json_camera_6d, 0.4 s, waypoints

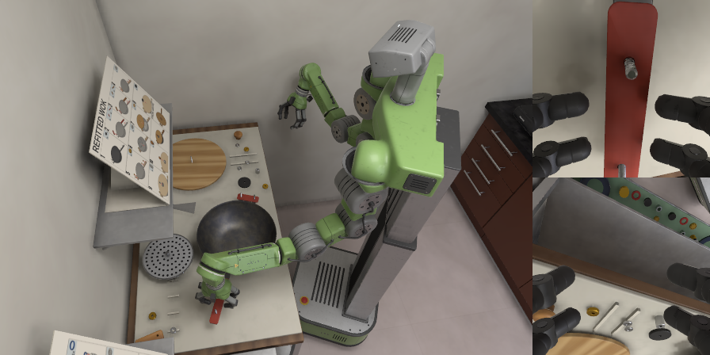R 106 -260 1755, -33 76 56, 62 62 -48, 66, tips 18 -41 142, 18 41 143, -18 41 142, -18 -41 143. L -161 417 1275, -3 63 78, 99 14 -8, 43, tips 18 30 131, 18 -29 131, -18 -29 131, -18 30 131. Base. Camera 1327, 2 -63 -78
{"right": {"position": [0.106, -0.260, 1.755], "rotation": [0.714, -0.181, 0.676, 0.616, 0.621, -0.484], "gripper": 0.066, "thumb": [0.018, -0.041, 0.142], "index": [0.018, 0.041, 0.143], "middle": [-0.018, 0.041, 0.142], "ring": [-0.018, -0.041, 0.143]}, "left": {"position": [-0.161, 0.417, 1.275], "rotation": [0.163, -0.764, 0.624, 0.986, 0.144, -0.082], "gripper": 0.043, "thumb": [0.018, 0.030, 0.131], "index": [0.018, -0.029, 0.131], "middle": [-0.018, -0.029, 0.131], "ring": [-0.018, 0.030, 0.131]}, "base": [0.000, 0.000, 0.000]}

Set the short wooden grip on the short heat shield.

{"right": {"position": [0.106, -0.260, 1.755], "rotation": [0.714, -0.182, 0.676, 0.616, 0.621, -0.485], "gripper": 0.066, "thumb": [0.018, -0.041, 0.142], "index": [0.018, 0.041, 0.143], "middle": [-0.018, 0.041, 0.143], "ring": [-0.018, -0.041, 0.142]}, "left": {"position": [-0.160, 0.390, 1.241], "rotation": [0.163, -0.764, 0.624, 0.986, 0.143, -0.082], "gripper": 0.043, "thumb": [0.018, 0.030, 0.130], "index": [0.018, -0.030, 0.131], "middle": [-0.018, -0.030, 0.131], "ring": [-0.018, 0.030, 0.131]}, "base": [0.000, 0.000, 0.000]}
